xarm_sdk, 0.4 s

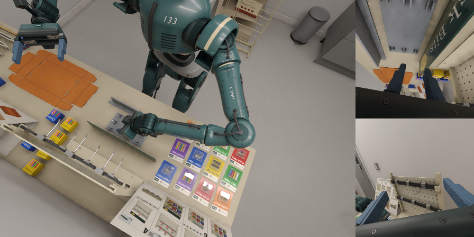R 483 -149 411, 65 76 1, 76 -65 1, 110. L 432 76 117, 21 -61 -76, 97 20 11, 36. Base. Camera 543 390 878, -36 -19 -91, -63 77 9
right.set_servo_cartesian([483.0, -148.7, 411.1, 35.4, -89.2, -166.0])
right.set_gripper_position(849)
left.set_servo_cartesian([431.6, 76.4, 117.4, 171.7, 39.4, 96.4])
left.set_gripper_position(275)
base.move(0.0, 0.0, 0.0)

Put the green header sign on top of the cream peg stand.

right.set_servo_cartesian([483.2, -149.1, 410.9, 33.4, -89.2, -164.0])
left.set_servo_cartesian([438.5, 78.6, 115.3, 171.8, 39.4, 96.4])
base.move(0.2, -0.2, 0.0)
